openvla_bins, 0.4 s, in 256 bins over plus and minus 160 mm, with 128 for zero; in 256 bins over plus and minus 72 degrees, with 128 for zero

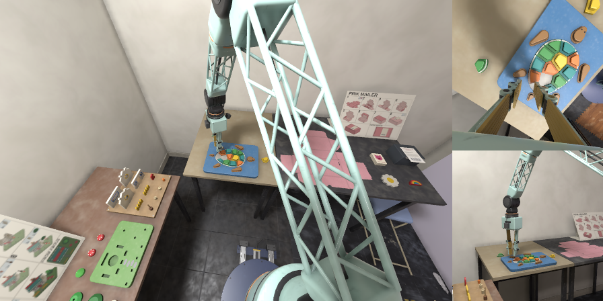R -52 -30 1012, 0 66 75, 35 70 -62, 36. Base. Camera 1582, 0 -65 -76

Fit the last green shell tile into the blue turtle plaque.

123 105 149 128 89 82 53 128 128 128
